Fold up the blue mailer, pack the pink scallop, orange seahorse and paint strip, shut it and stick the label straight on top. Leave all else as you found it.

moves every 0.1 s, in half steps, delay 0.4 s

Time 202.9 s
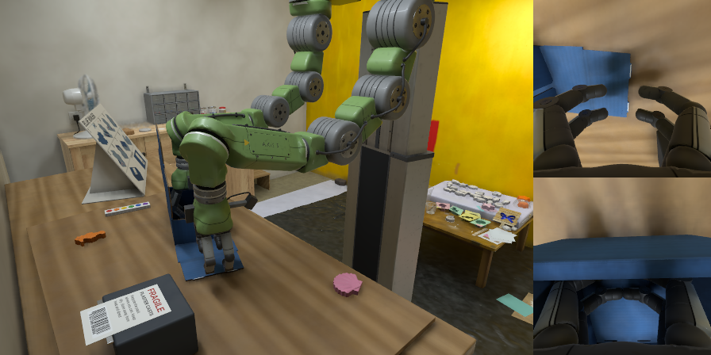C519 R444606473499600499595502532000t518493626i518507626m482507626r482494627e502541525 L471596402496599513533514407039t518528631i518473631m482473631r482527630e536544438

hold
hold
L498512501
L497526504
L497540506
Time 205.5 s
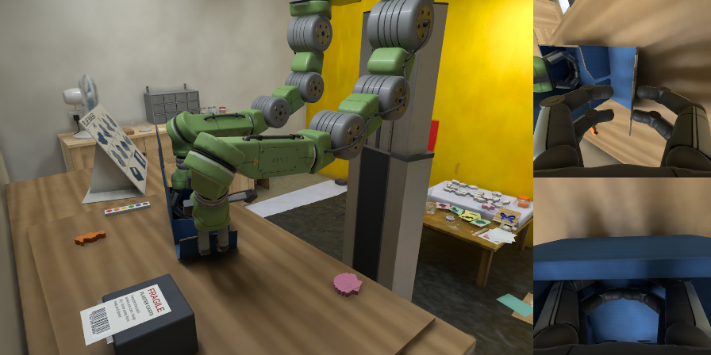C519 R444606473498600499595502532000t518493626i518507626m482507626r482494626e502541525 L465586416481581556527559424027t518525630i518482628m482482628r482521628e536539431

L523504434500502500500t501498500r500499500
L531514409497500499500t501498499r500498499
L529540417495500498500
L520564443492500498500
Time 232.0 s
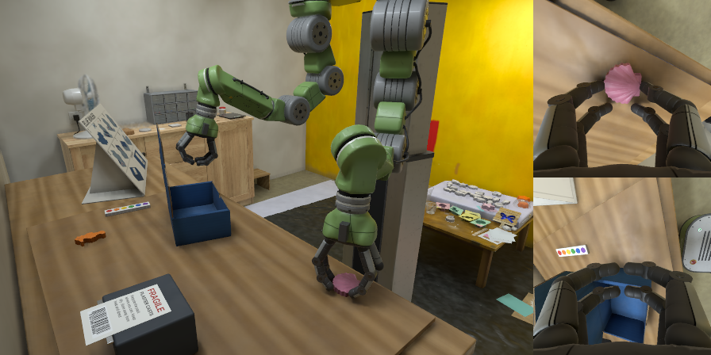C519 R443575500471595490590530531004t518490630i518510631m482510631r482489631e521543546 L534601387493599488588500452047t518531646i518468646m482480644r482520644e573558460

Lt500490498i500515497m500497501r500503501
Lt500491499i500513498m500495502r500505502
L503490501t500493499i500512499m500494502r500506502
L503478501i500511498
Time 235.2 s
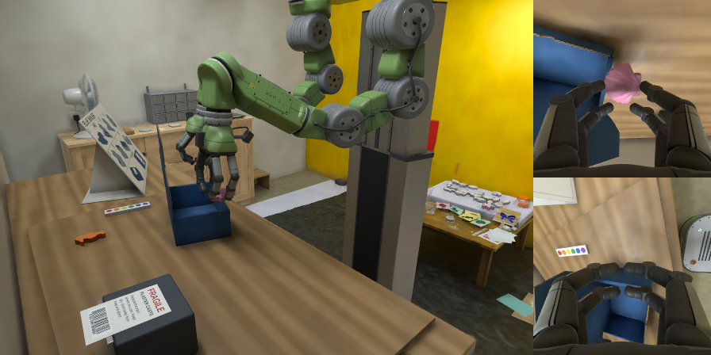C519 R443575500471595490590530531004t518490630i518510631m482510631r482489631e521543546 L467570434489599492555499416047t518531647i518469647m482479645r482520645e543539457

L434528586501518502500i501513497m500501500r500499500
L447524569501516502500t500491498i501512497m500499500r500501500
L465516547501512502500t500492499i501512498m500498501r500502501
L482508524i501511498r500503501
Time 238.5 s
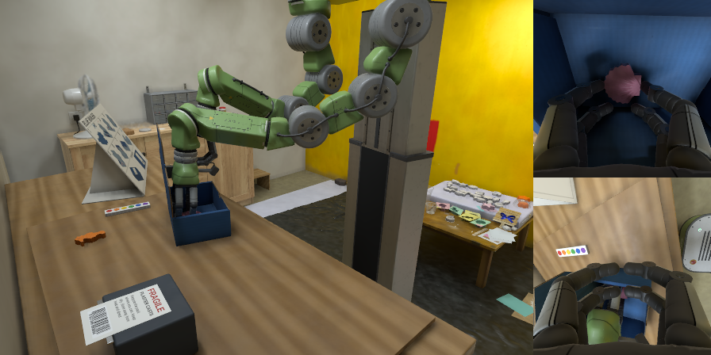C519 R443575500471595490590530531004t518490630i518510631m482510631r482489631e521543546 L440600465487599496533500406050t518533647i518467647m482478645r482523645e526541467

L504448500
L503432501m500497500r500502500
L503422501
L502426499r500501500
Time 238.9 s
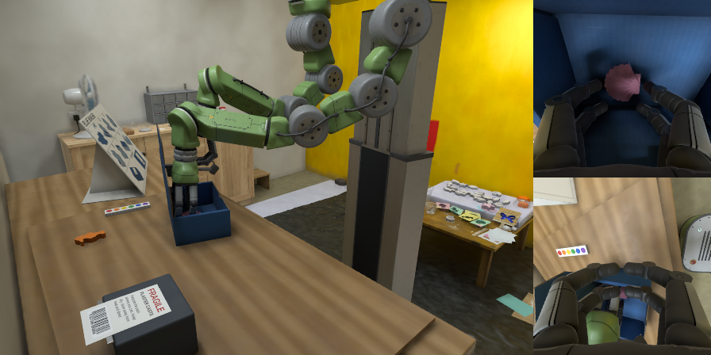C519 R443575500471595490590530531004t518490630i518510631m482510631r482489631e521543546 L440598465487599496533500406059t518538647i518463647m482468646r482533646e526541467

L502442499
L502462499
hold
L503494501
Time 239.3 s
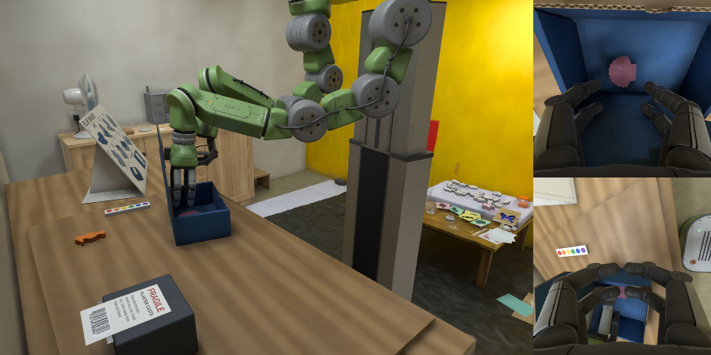C519 R443575500471595490590530531004t518490630i518510631m482510631r482489631e521543546 L441585465487599496533500406060t518538647i518462647m482463647r482537646e525537467

L503498501
hold
hold
hold
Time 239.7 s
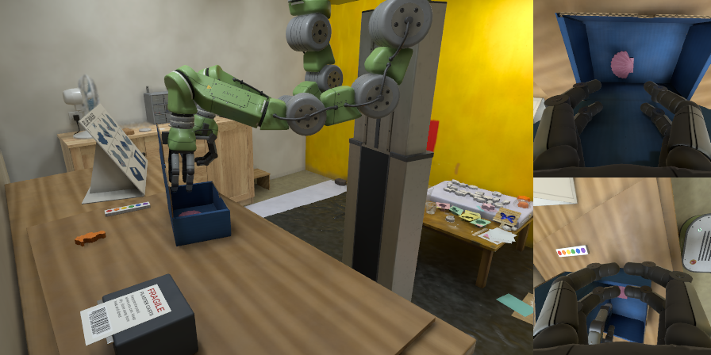C519 R443575500471595490590530531004t518490630i518510631m482510631r482489631e521543546 L441577465487599496533500406060t518538647i518462647m482462647r482537646e524533467

L503498498
hold
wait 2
R503496501 L502496499
R503486501e500486500 L502486499
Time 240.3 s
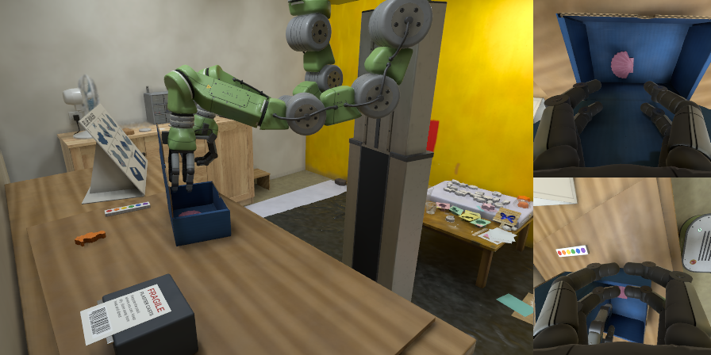C519 R443575500471595490590530531004t518490630i518510631m482510631r482489631e521543546 L441577465487599496533500406060t518538647i518462647m482462647r482537646e524533467

R503474501e500474500 L503474501
R502470499e499472498 L503470501
R503480501e499482498 L504480500
Re500492500 Le496498500
hold
R502500499
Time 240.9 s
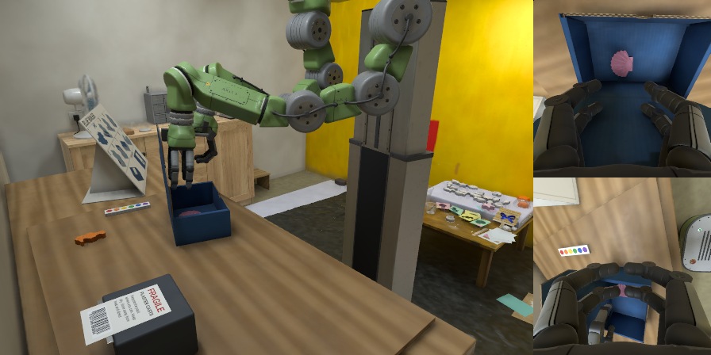C519 R443573500471595490590530531004t518490630i518510631m482510631r482489631e521541546 L440574465487599496533500406060t518538647i518462647m482462647r482537646e524531467

hold
hold
Rt500497503i500503503m500503503r500497503
Rt500485512i500518513m500518513r500483513
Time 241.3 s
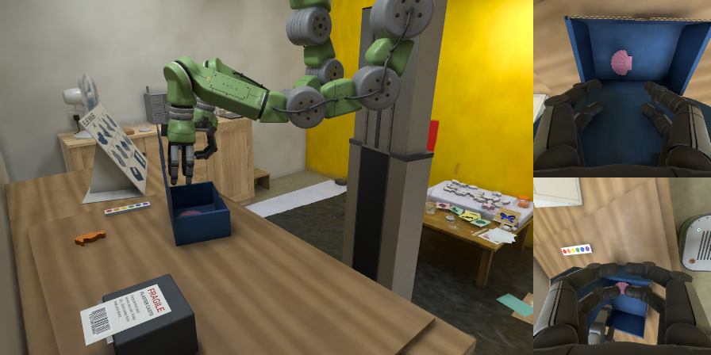C519 R443571500471595490590530531004t518490630i518510631m482510631r482489631e521538546 L441572465487599496533500406060t518538647i518462647m482462647r482537646e524529467

Rt500460518i500541518m500541518r500459518
Rt500447513i500555512m500555512r500445512
Rt500457504i500543504
Rt500477499
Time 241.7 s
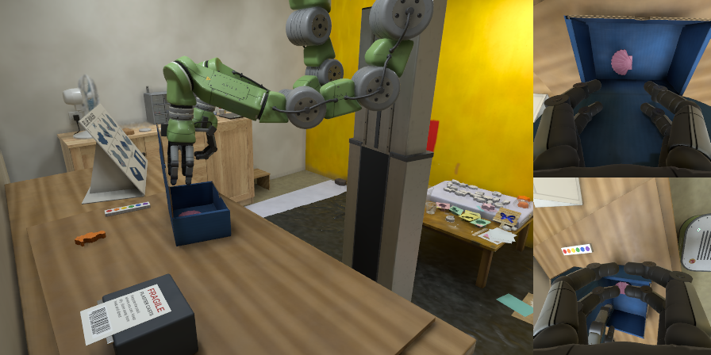C519 R443570500471595490590530531007t519488632i518512632m482512633r482488633e521538546 L441572465487599496533500406060t518538647i518462647m482462647r482537646e524529467

Rt500490498i500511498m500512498r500488498
Ri500507499
Rt500496499r500496499
hold
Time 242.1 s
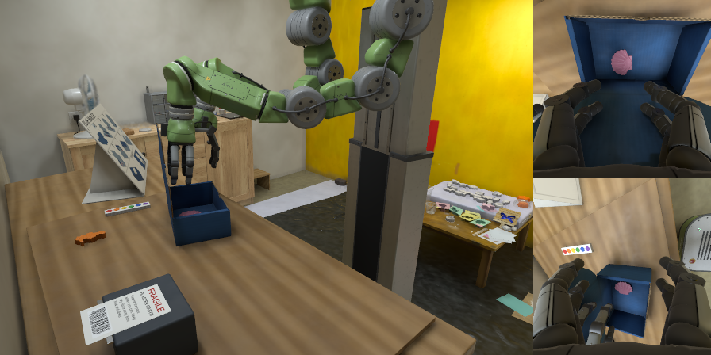C519 R443570500471595490590530531115t519434648i518565648m482565648r482434648e521538546 L441572465487599496533500406060t518538647i518462647m482462647r482537646e524529467

Rt500499500i500499500
Rt500510500i500493500m500494500r500506500 L508498498
Rt500513500i500488500m500488500r500511500 L519498494
Ri500489500r500512500 L540498485
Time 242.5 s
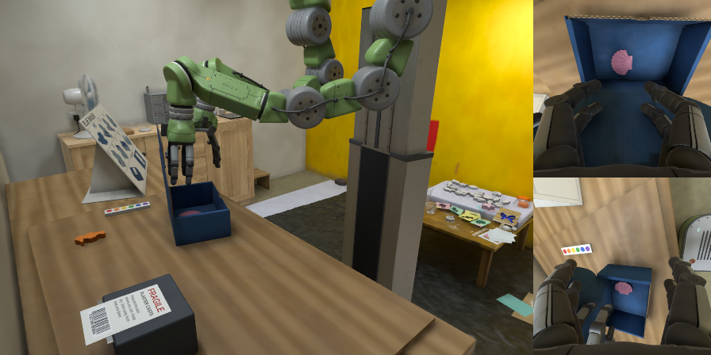C519 R443570500471595490590530531126t519427647i518574647m482574647r482426647e521538546 L441572465487599496533500406060t518538647i518462647m482462647r482537646e524529467

Rt500507499i500490499m500490499r500511499 L562500472
R504498500t500506500i500490500m500490500r500511500 L575500467
Rt500505500i500490500m500489500r500511500 L579500465
Rt500505500i500489500m500489500r500512500 L567498472
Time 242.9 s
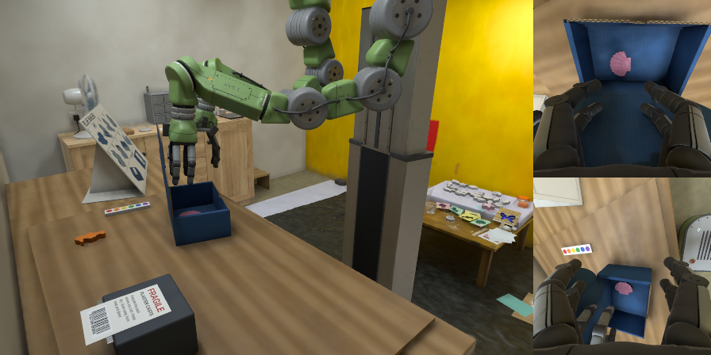C519 R443570500471595490590530531112t519437647i518565647m482565647r482435647e521538546 L443572464487599496533500406060t518538647i518462647m482462647r482537646e525530467

Rt500506500i500489500m500489500r500512500 L548500480
Rt500507500i500489500m500489500r500511500 L526500490
Rt500508500i500496500m500496500r500505500
Rt500509500i500495500m500496500r500504500
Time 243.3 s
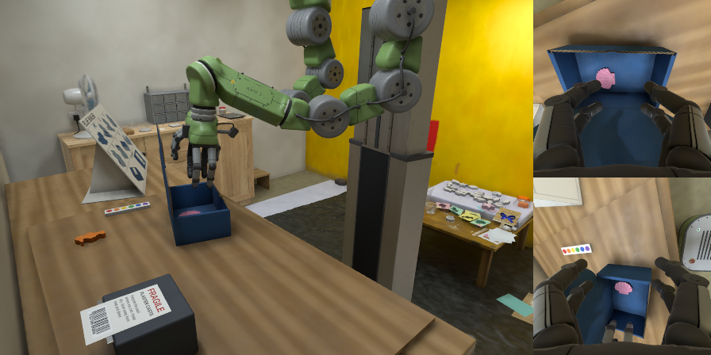C519 R443570500471595490590530531093t519444647i518553647m482553647r482448647e521538546 L457572458487599496533500406060t518538647i518462647m482462647r482537646e537535464

Rt500509500i500496500m500496500
Rt500499500r500505500
Rt500503500i500488499m500488499r500511499
Rt500501500i500499500m500499500r500501500
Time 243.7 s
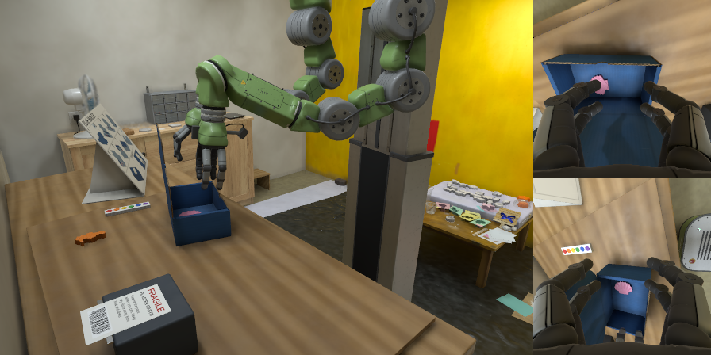C519 R443570500471595490590530531074t519453647i518543647m482543647r482459647e521538546 L462572455487599496533500406060t518538647i518462647m482462647r482537646e542536464

R504498500t500507499i500495499m500495499r500504499
Rt500503500i500505500m500504500r500495500 L502498499
R502498499
Rm500504500
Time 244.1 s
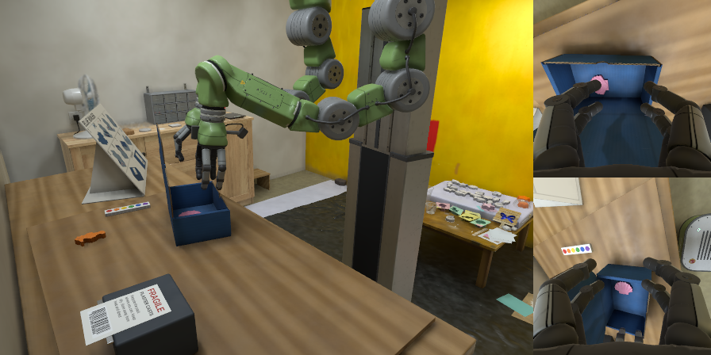C519 R443570500471595490590530531062t519457647i518535647m482535647r482466646e521538546 L462572456487599496533500406060t518538647i518462647m482462647r482537646e542536464

hold
B500499500
B499498504
B498496511
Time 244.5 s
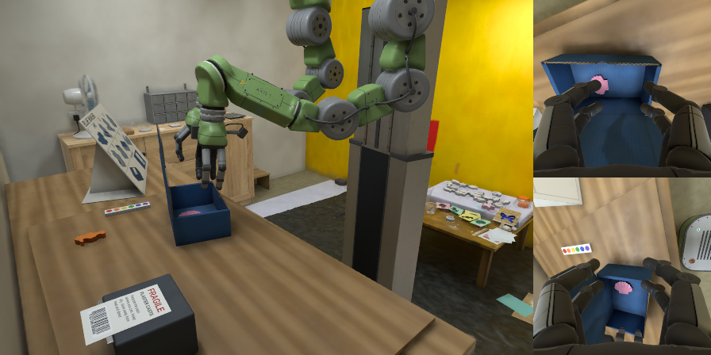C519 R443570500471595490590530531060t519461647i518538647m482537647r482463646e521538546 L462572455487599496533500406060t518538647i518462647m482462647r482537646e542536464

B497493519
B496490527
B494488534
B493486541
B492484548
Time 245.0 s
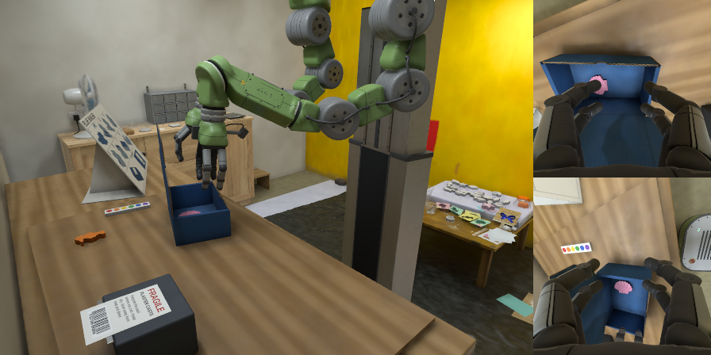C519 R444570499472595490590530532061t519461647i518539647m482539646r482462646e521538546 L462572455487599496534500406060t518538647i518462647m482462647r482537646e543536464

B492481555
B491479561
B490477566
B489475571
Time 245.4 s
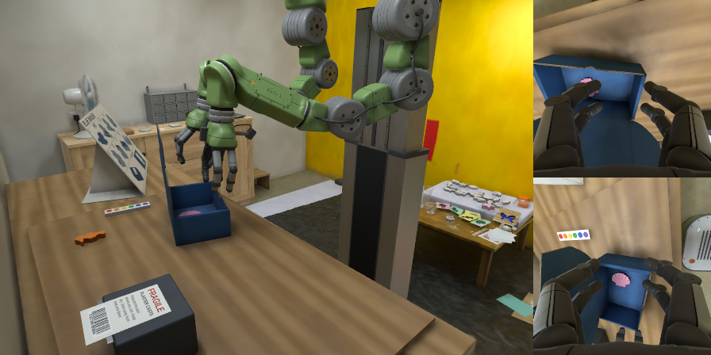C519 R446570492473595487586530540061t519461647i518539647m482539646r482462646e519538547 L469572450488599494542500409060t518538647i518462647m482462647r482537646e548536466

B489473575
B488471580
B488471583
B488470586
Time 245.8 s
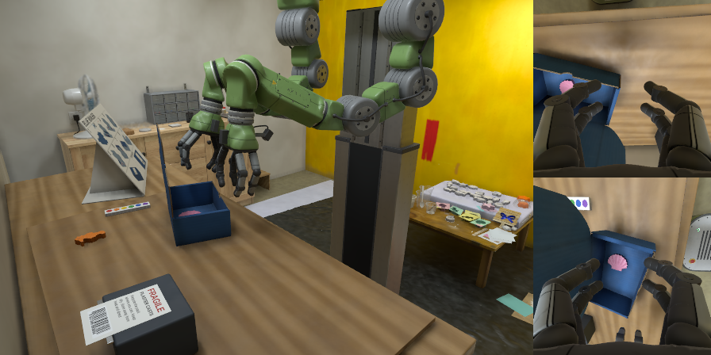C519 R452570480475595483578530554061t519461647i518539647m482539646r482462646e514538546 L482572442489599493557500418060t518538647i518462647m482462647r482537646e557536472

B488469587
B487468588
B487468589
B487469589
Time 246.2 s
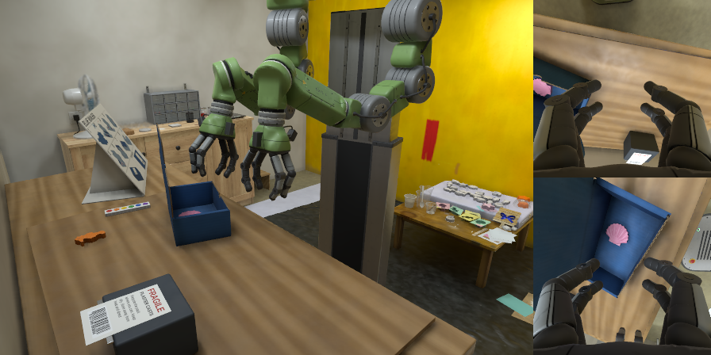C519 R463570466480595478564530570061t519461647i518539647m482539646r482462646e509538544 L500572436491599490574500433060t518538647i518462647m482462647r482537646e567536482

B487469589
B488469587
B488470585
B488471582
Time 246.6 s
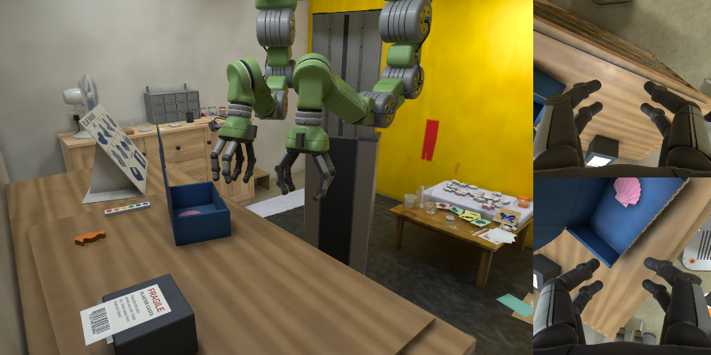C519 R478570454486595473545530584061t519461647i518539647m482539646r482462646e504538541 L522572434494599488588500453060t518538647i518462647m482462647r482537646e575536495

B488473578
B489474574
B490475570
B491477564
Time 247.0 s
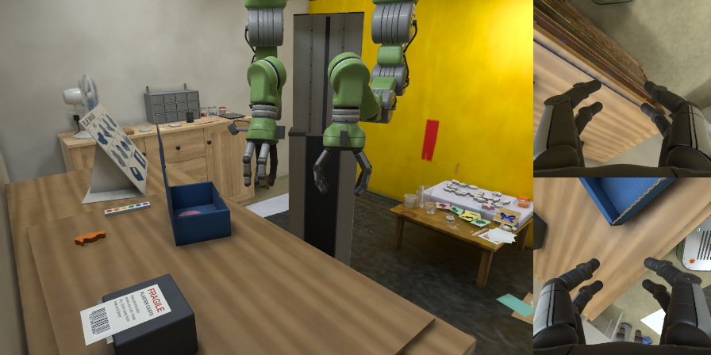C519 R497570446493595471523530593061t519461647i518539647m482539646r482462646e499538536 L544572437497599487597500477060t518538647i518462647m482462647r482537646e580536509

B491479559
B492482552
B493484546
B494487538
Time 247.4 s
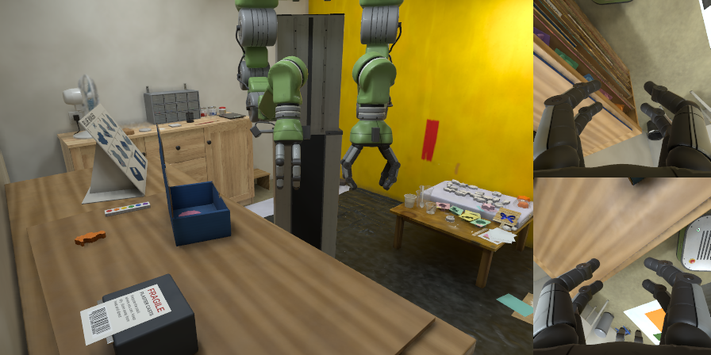C519 R513570443499595470503530595061t519461647i518539647m482539646r482462646e497538532 L561572445500599487600500498060t518538647i518462647m482462647r482537646e581536523

B495489532
B496492524
B497495516
B498498508
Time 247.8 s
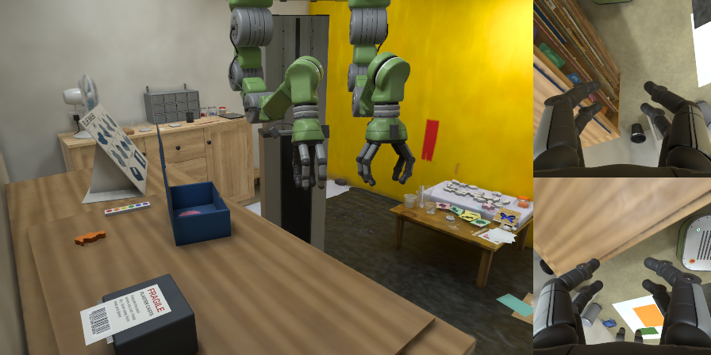C519 R525570443504595470488530595061t519461647i518539647m482539646r482462646e495538528 L572572452502599487599500513060t518538647i518462647m482462647r482537646e580536532

hold
hold
hold
hold
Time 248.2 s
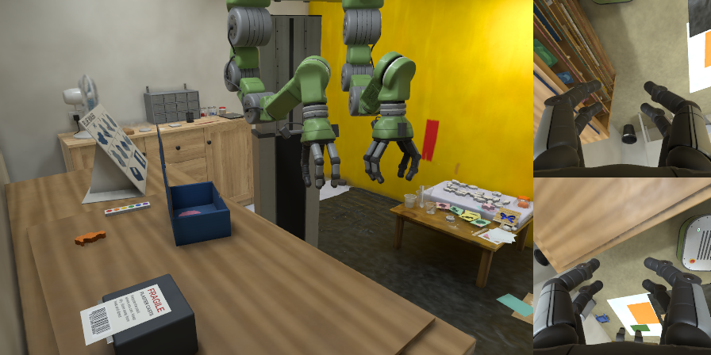C519 R531570443506595470481530593061t519461647i518539647m482539646r482462646e495538526 L577572456503599487598500521060t518538647i518462647m482462647r482537646e580536537

hold
R484494495500510500500
R465488487501522497500
R439478477503538496500
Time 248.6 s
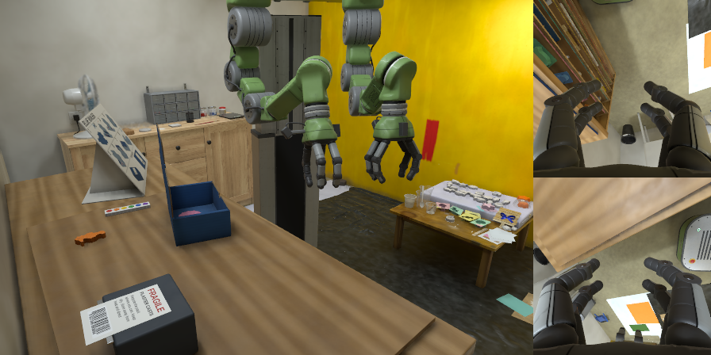C519 R532570443506595470480530593061t519461647i518539647m482539646r482462646e495538526 L578572456503599487598500521060t518538647i518462647m482462647r482537646e580536537

R417470471503552498500
R403464467505560502500
R399464467506562503500
R399462467506560503500
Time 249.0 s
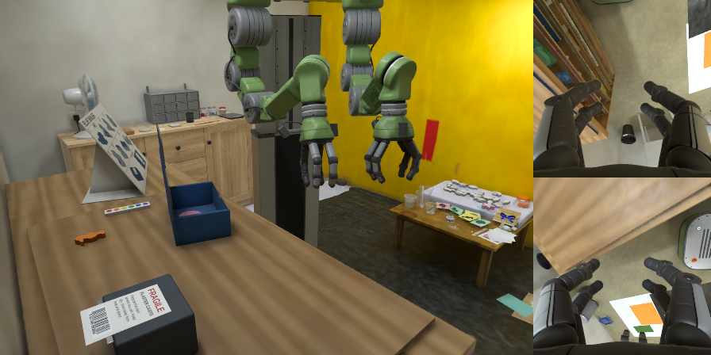C519 R528569442505595470487530594061t519461647i518539647m482539646r482462646e495537526 L578572456503599487598500521060t518538647i518462647m482462647r482537646e580536537

R400462469505558504500
R397464468506556506500
R399468467507556505500
R398468466507554505500
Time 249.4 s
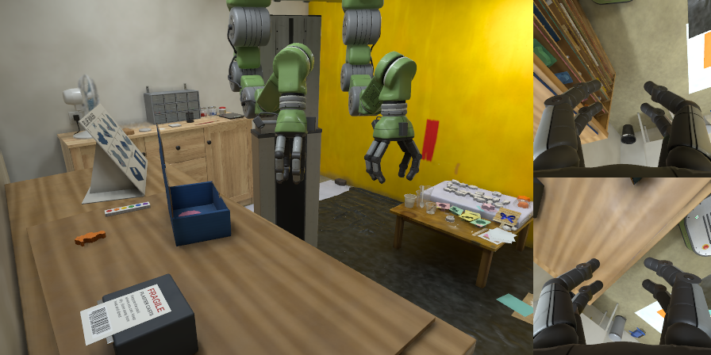C519 R510563436494596474525526593061t519461647i518539647m482539646r482462646e493532521 L578572456503599487598500521060t518538647i518462647m482462647r482537646e580536537

R397470464506552506500
R396472462505550504500
R398476461505548504500
R397480459506546503500
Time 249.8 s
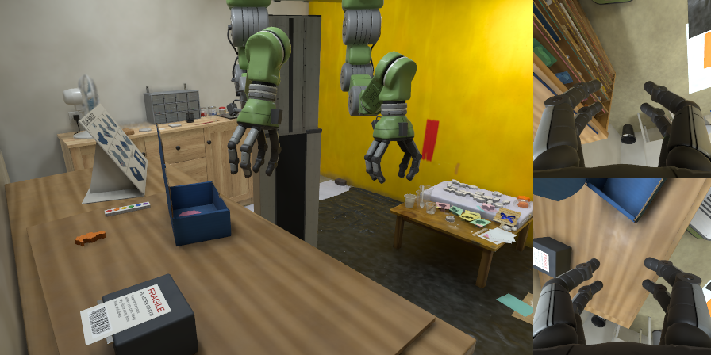C519 R488556429484597484560523577061t519461647i518539647m482539646r482462646e491524511 L578572456503599487598500521060t518538647i518462647m482462647r482537646e580536537

R397484459506546503500
R397492464504546503500
R395498472504544503500
R392508492504544500500e444476454
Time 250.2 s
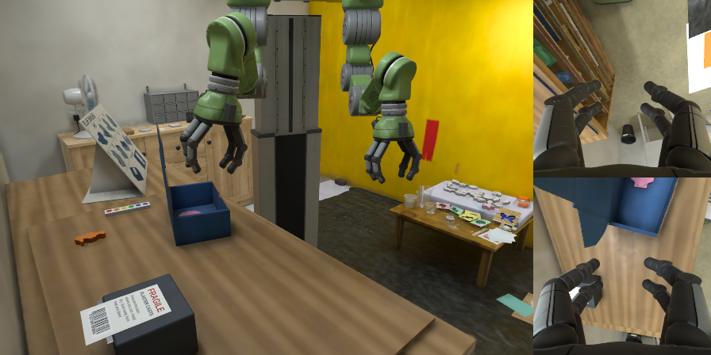C519 R467551422478597496583521552061t519461647i518539647m482539646r482462646e485514498 L578572456503599487598500521060t518538647i518462647m482462647r482537646e580536537

R394518512503542498500
R399532532503542496500
R405538542501540497500
R410548548500542496500
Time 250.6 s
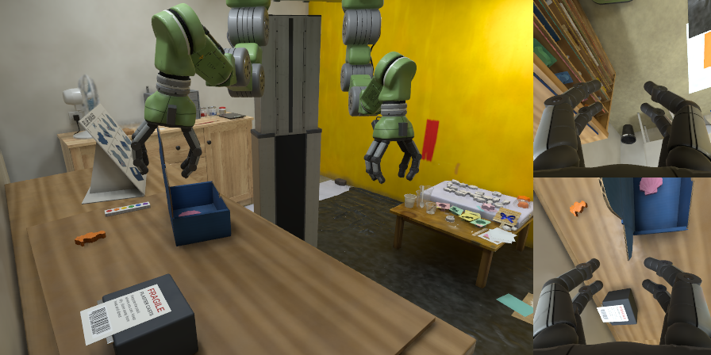C519 R445549415477597508595520524061t519461647i518539647m482539646r482462646e475504484 L578572456503599487598500521060t518538647i518462647m482462647r482537646e580536537

R415554548500542496500
R419562548499544494500
R424566548496548493500
R427570550493554492500
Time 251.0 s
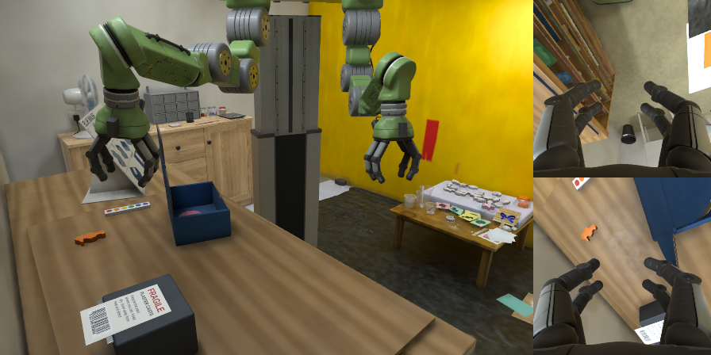C519 R424555419484597517598517495061t519461647i518539647m482539646r482462646e462502480 L577572456503599487598500521060t518538647i518462647m482462647r482537646e580536537

R431572553491558492500
R437570551489564492500
R445564549487564493500
R460548539489550497500
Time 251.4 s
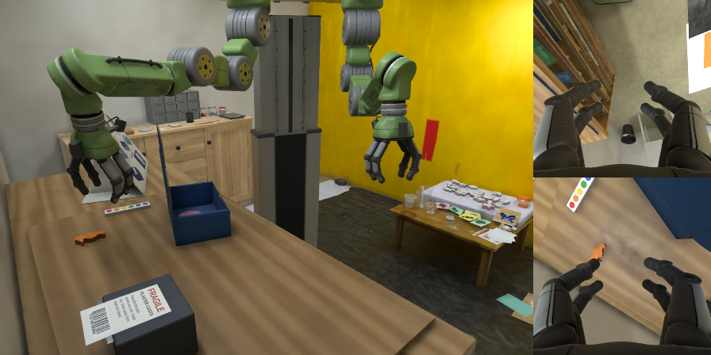C519 R407568429495598520592512463061t519461647i518539647m482539646r482462646e451505482 L578572456503599487598500521060t518538647i518462647m482462647r482537646e580536537

R475534528492536498500
R487516514
R497504506498506501500
hold
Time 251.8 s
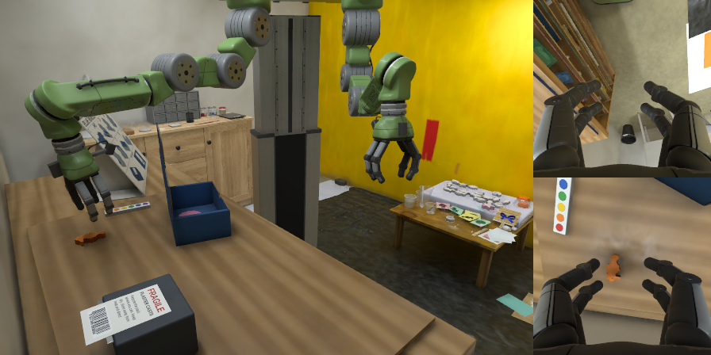C519 R394583439509599513568503427061t519461647i518539647m482539646r482462646e439508488 L577572456503599487598500521060t518538647i518462647m482462647r482537646e580536537

R504496503500500500500
hold
hold
hold
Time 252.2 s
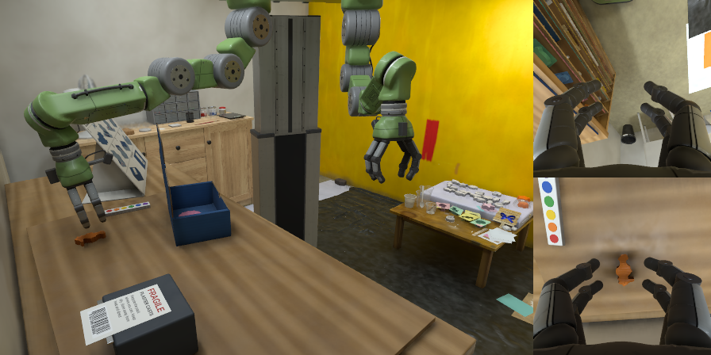C519 R390588442512599508555500417061t519461647i518539647m482539646r482462646e437510491 L578572456503599487598500521060t518538647i518462647m482462647r482537646e580536537

R502498503
R502506503t500506500i500494500m500494500r500506500
R504518503t500511500i500489500m500489500r500511500e500522500 Le499498498
R504534503t500512500i500488500m500488500r500512500
R506550503t500512500i500488500m500488500r500512500
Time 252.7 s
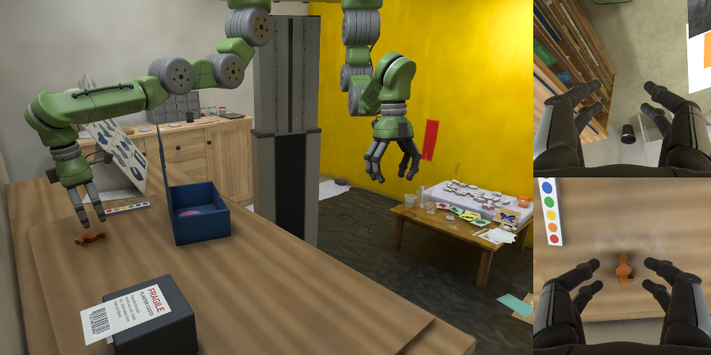C519 R390588442512599508555500417061t519461647i518539647m482539646r482462646e437510491 L578572456503599487598500521060t518538647i518462647m482462647r482537646e580536537

R504550503t500512500i500488500m500488500r500512500
R504542503t500503499i500497499m500497499r500503499
R502524503t500507498i500490498m500491498r500509498
R503512505t500502500i500496500m500501500r500500501
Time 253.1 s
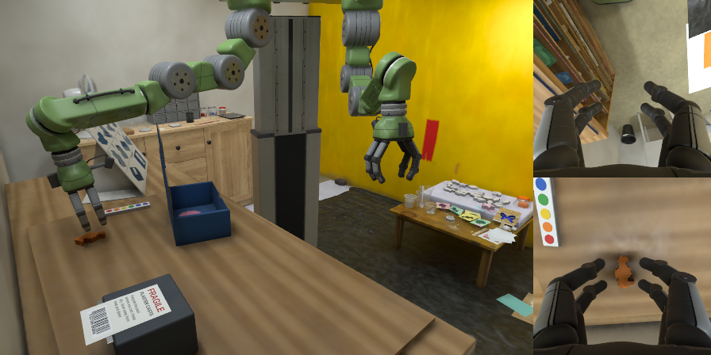C519 R391592442512599508555500417044t519471647i518531647m482531647r482470646e437514491 L578572456503599487598500521060t518538647i518462647m482462647r482537646e580536537

Rt500503499i500496499m500495499r500504499
Rt500505498i500492497m500489497r500510497
Rt500510496i500486494m500482494r500516494
hold
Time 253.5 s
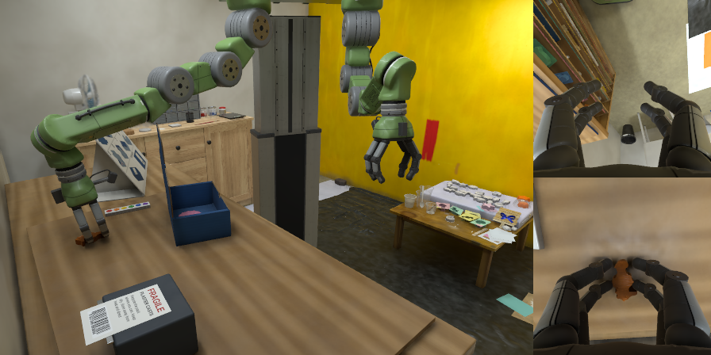C519 R391601442512599508555500417025t519480646i518521646m482522646r482478646e436516490 L578572456503599487598500521060t518538647i518462647m482462647r482537646e580536537

Ri500491497r500515495
hold
hold
hold
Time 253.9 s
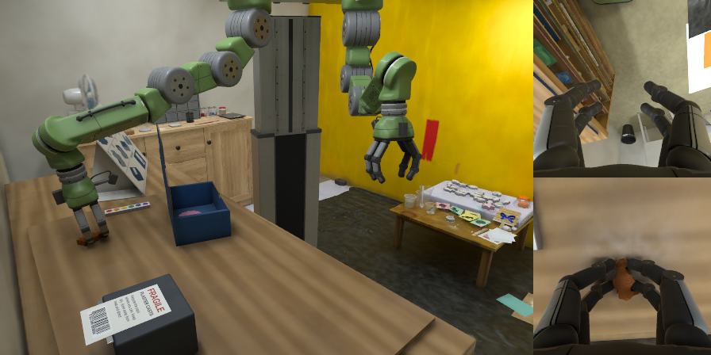C519 R391601442511599508555500417012t519485645i518514644m482521645r482481645e436516490 L578572456503599487598500521060t518538647i518462647m482462647r482537646e580536537

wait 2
R503492505
R503480505
R502468503t500504498i500495498m500486495r500513495
R502462503t500499501i500499500m500490497r500510497
R502468503m500491497r500509497
hold
Ri500500499
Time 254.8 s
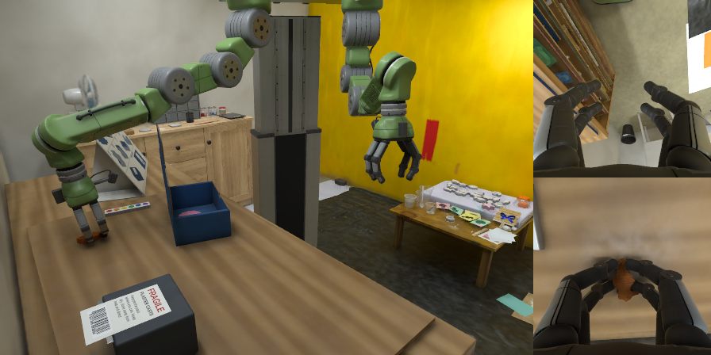C519 R391599442512599508555500417005t519489643i518510643m482519645r482481646e436516490 L578572456503599487598500521060t518538647i518462647m482462647r482537646e580536537

Rt500499500i500501500m500492498r500508497
Rt500498500i500502500m500493498r500507498
Ri500502501
R504496503i500501500m500492497r500508497
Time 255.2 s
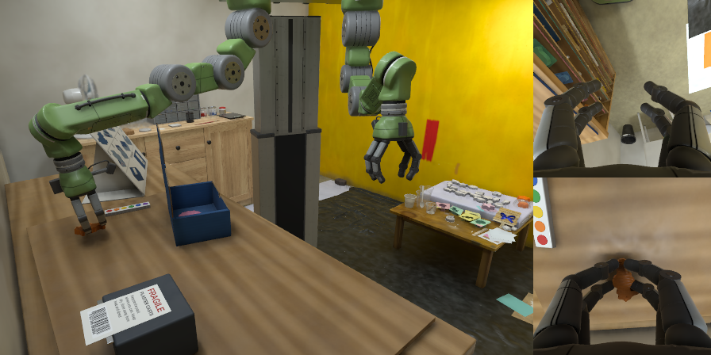C519 R391594442511599508555500417005t519489644i518510643m482520645r482480646e437514491 L578572456503599487598500521060t518538647i518462647m482462647r482537646e580536537

R506496503t500501500i500498500m500490497r500510497
R506496503
Ri500498499
hold
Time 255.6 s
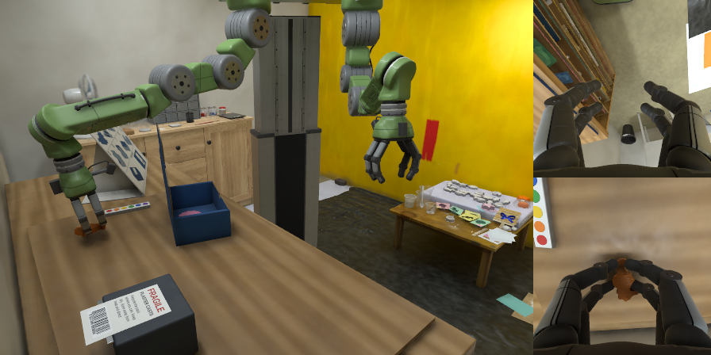C519 R391594442512599508555500417008t519487644i518512643m482520646r482480646e437514491 L578572456503599487598500521060t518538647i518462647m482462647r482537646e580536537

hold
R499478507497500504500m500491497r500509497e508512509
R495458512495504507500e516522521
R485430527489510518500
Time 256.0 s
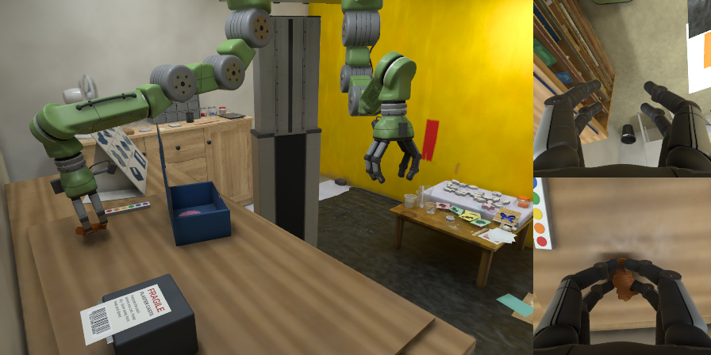C519 R391594442512599508555500417007t519488644i518511643m482520646r482480646e437515491 L578572456503599487598500521060t518538647i518462647m482462647r482537646e580536537

R478410542485516527500t500501499i500498499m500489496r500511496
R479398556484520532500t500503499i500496499m500487496r500513496
R485398563484524532500t500504499i500494498m500486495r500515495
R495404572485528531500m500485495
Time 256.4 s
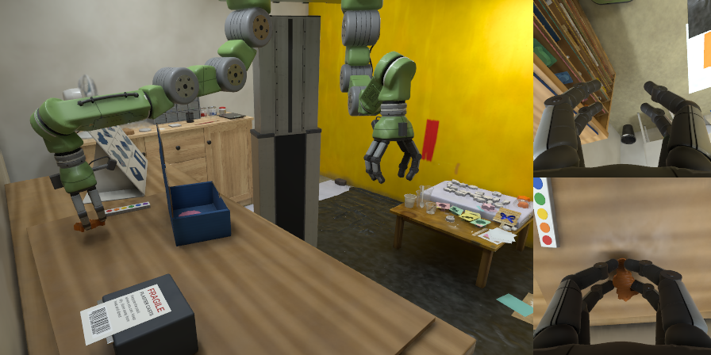C519 R391590442509599506554500416007t519488644i518511643m482520646r482480646e439517493 L577572456503599487598500521060t518538647i518462647m482462647r482537646e580536537

R505412578488532527500
R516420585489534522500t500501499i500496498m500487495r500513495
R524428592489534518500t500500499i500498499m500489496r500511496
R530436598489534513500t500499500i500499500m500491497r500510497e550520557
